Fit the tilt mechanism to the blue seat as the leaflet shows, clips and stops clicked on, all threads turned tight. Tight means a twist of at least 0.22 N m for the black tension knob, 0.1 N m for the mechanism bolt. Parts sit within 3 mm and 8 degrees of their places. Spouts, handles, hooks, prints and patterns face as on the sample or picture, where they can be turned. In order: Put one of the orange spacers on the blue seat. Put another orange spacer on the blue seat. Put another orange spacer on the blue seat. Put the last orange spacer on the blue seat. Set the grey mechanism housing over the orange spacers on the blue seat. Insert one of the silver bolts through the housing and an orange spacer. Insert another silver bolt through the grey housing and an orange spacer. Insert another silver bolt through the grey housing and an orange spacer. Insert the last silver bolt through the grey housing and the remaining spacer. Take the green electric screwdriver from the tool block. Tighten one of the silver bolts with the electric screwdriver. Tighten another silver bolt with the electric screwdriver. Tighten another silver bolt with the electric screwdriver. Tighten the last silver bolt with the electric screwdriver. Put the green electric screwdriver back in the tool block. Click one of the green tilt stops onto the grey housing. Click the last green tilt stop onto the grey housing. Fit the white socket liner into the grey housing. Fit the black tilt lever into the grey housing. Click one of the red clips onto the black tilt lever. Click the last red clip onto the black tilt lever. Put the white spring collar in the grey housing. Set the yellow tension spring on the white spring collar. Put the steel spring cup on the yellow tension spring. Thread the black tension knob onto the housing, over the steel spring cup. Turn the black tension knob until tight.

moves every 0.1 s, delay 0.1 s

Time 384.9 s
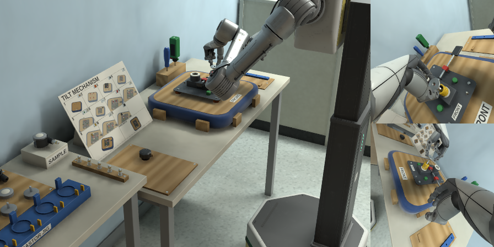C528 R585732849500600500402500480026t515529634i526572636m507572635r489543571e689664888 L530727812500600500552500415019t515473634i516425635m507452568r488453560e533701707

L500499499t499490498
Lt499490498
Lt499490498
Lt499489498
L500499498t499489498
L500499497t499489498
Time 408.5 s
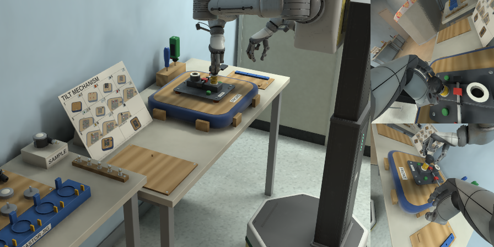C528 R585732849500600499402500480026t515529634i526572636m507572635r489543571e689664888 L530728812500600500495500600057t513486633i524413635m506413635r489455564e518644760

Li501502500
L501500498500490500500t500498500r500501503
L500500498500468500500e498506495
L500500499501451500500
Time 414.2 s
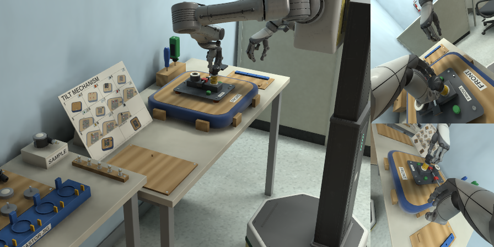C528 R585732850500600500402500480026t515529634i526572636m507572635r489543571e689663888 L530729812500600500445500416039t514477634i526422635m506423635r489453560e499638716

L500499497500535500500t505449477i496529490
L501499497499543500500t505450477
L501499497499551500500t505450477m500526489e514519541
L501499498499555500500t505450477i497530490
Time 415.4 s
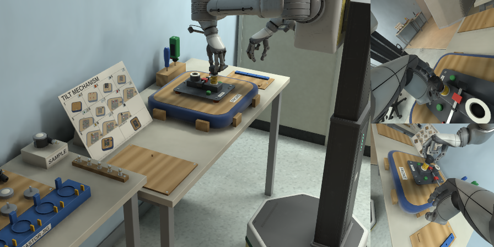C528 R585732849500600499402500480026t515529634i526572636m507572635r489543571e689664888 L530729812501600501465500594039t514477634i526422635m506423635r489453560e517643759

Lt505449477
L499498498500502501500t504449477
Lt504449477
Lt503457484i497523493m500521492
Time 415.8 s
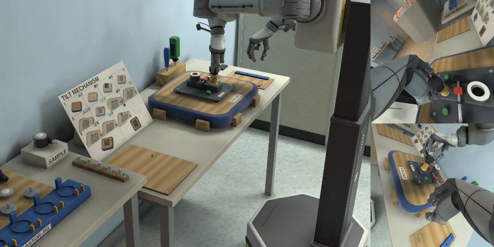C528 R585732849500600499402500480026t515529634i526572636m507572635r489543571e689664888 L530729812501600500496500600039t514477634i526423635m506423635r489453560e518642762

Lt500483496i499509498m500508497
Lt500501500i500499500m499500500
Lm500499500
Li500499500
Lt500499500i500499500m500499500
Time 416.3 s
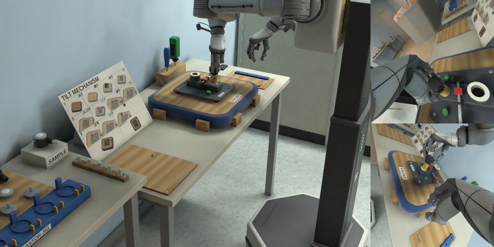C528 R585732849500600500402500480026t515529634i526572636m507572635r489543571e689664888 L530728812500600499496501600043t513481634i526421636m506422635r489453560e518642762

Lt500500499i500497500m500498500
Lt499504499i500494500m500494500r500501503
Lt499507500i500492500m500491500r500501505
Lt499505500m501493500r500501506
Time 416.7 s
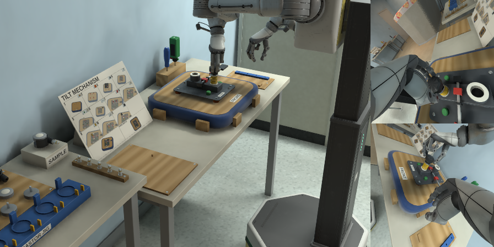C528 R585732849500600499402500480026t515529634i526572636m507572635r489543571e689664888 L530728812500600500496500600051t513483633i526416636m506417636r489454562e518641762

Lt500501501i499497500m501497500r500501506
Lt500499500i499500500m500501500r500501505
Li499501500r500502504
L500500498t500499500i500501500m500501500
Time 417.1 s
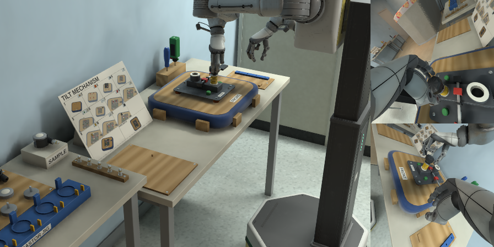C528 R585732849500600499402500480026t515529634i526572636m507572635r489543571e689664888 L530728812500600500496500600058t513486634i526412636m507412636r489455570e518641762

L500500498500498500500
L500500499500479500500
L501500499501457500500
L500500498501446500500e489508483
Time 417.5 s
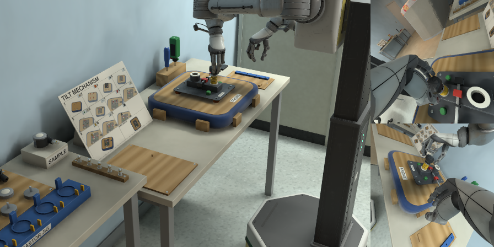C528 R585732850500600499402500480026t515529634i526572636m507572635r489543571e689664888 L530729812500600500465500594056t513485634i526413636m507413636r489457571e517644759

L499499497500444500500
L500498498500444500500
L501499498501443499500e479505462
L501499498501443499500
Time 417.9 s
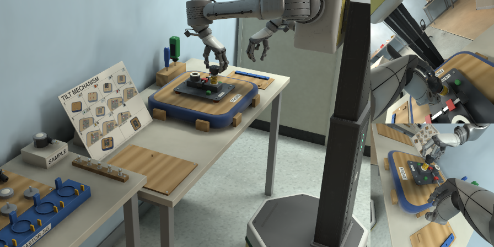C528 R585732849500600499402500480026t515529634i526572636m507572635r489543571e689664888 L530729812499600499408499538056t513485634i526413636m507413636r489457571e509646746

L500498498501443499500e479498453
L500498498501444500500
L500499498501444500500e484488455
L501499498502452500500
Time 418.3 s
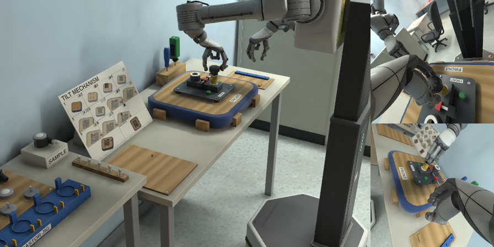C528 R585732849500600499402500480026t515529634i526572636m507572635r489543571e689663888 L529729812499600498406498467056t513485634i526413636m507413636r489457571e503644731

L501498499502463500500e492475481
L501498499502468500500
L501499499502469499500e496492483
L503499498502469499500e499526471
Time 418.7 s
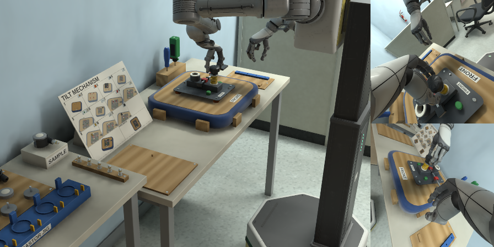C528 R585732849500600499402500480026t515529634i526572636m507572635r489543571e689663888 L529729812499600499438498422056t513485634i526413636m507413636r489457571e499634721

L503499496501468499500
L502499497501467500500
L502500498501460501500
L502500500501450501500
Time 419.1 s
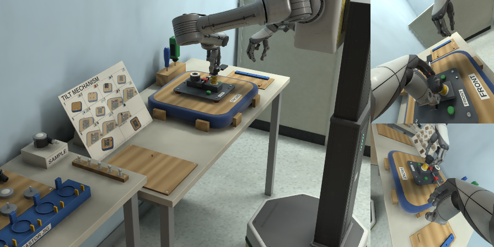C528 R584732849500600500402500480026t515529634i526572636m507572635r489543571e689663888 L530729812501600498481498402056t513485634i526413636m507413636r489457571e500649708

L500499500502444501500
L500498500501443502500e529557513
L501498499501443502500
L501499499500443502500e533542538
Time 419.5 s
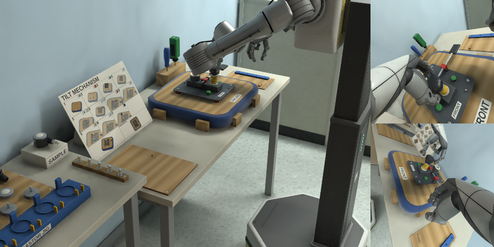C528 R585732849500600500402500480026t515529634i526572636m507572635r489543571e689663888 L530729812501600499557499418056t513485634i526413636m507413636r489457571e511676706

L501499499500443501500
L501498499500445501500e539532548
L502499499499462502500
L502499499499484502500
